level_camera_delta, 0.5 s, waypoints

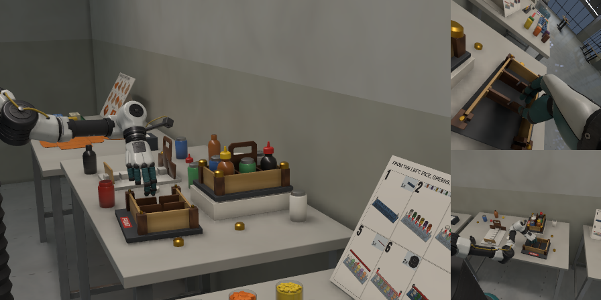R -225 489 1643, 4 100 -1, 27 -2 -96, 12, tips 15 33 124, 24 61 126, 6 61 125, -10 40 66, -22 39 59. Base. Camera 1431, -1 23 97, 100 2 0

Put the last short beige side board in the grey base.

R468435580500450501501t500499500i501500501m500500500r500500500l501500499 B500500500
